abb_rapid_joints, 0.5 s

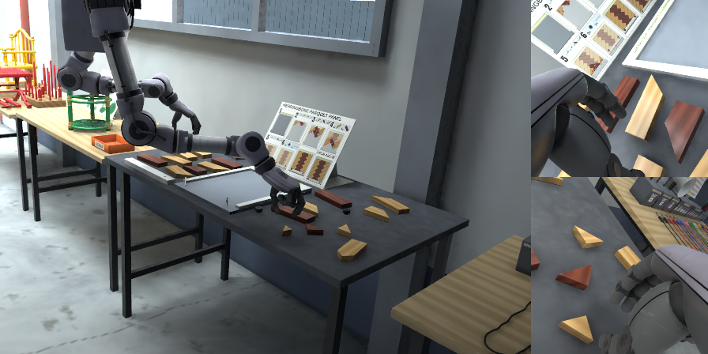R joints 9 4 78 -17 -50 33, 540 -352 82, 6 -3 -100, 90 -43 7, 33, tips 15 23 124, 23 71 125, 5 71 125, -11 40 66, -27 37 60. L joints -37 20 129 7 -54 16, 290 328 145, 0 0 -100, -100 0 0, 60, tips 15 -9 124, 24 -84 125, 5 -84 125, -14 -85 122, -36 -85 110. Torso joints 610. Base. Camera 150 -1645 613, 23 92 -30, 97 -22 7
T_ROB_R: MoveAbsJ [8.6,4.3,77.5,-16.8,-49.9,33.0], vmax, fine, tool0;
T_ROB_R: g_MoveTo 33.1;
T_ROB_R: Set_thumb [15.1,22.6,124.3];
T_ROB_R: Set_index [22.6,70.7,125.2];
T_ROB_R: Set_middle [5.0,70.7,125.3];
T_ROB_R: Set_ring [-11.3,39.9,66.5];
T_ROB_R: Set_little [-27.0,37.4,59.9];
T_ROB_L: MoveAbsJ [-37.3,20.2,129.4,6.6,-54.3,15.7], vmax, fine, tool0;
T_ROB_L: g_MoveTo 60.0;
T_ROB_L: Set_thumb [15.2,-9.1,124.2];
T_ROB_L: Set_index [23.9,-84.2,125.4];
T_ROB_L: Set_middle [5.0,-84.0,125.3];
T_ROB_L: Set_ring [-14.2,-84.9,121.7];
T_ROB_L: Set_little [-36.0,-84.9,109.6];
Set_torso [609.9];
Set_base [0.0,0.0,0.0];

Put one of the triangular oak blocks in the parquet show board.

T_ROB_R: MoveAbsJ [10.1,3.1,72.0,-19.3,-46.2,34.9], vmax, fine, tool0;
T_ROB_R: g_MoveTo 33.3;
T_ROB_R: Set_thumb [15.2,23.1,124.5];
T_ROB_R: Set_index [22.4,71.2,125.8];
T_ROB_R: Set_middle [5.0,70.9,125.3];
T_ROB_R: Set_ring [-11.3,39.9,66.6];
T_ROB_L: MoveAbsJ [-37.3,20.2,129.3,6.6,-54.3,15.6], vmax, fine, tool0;
T_ROB_L: Set_thumb [14.7,-9.6,123.9];
T_ROB_L: Set_index [23.7,-84.3,125.4];
T_ROB_L: Set_middle [5.0,-83.9,125.3];
T_ROB_L: Set_ring [-14.1,-85.2,121.7];
T_ROB_L: Set_little [-36.4,-84.4,108.9];
Set_base [0.0,-0.1,0.0];
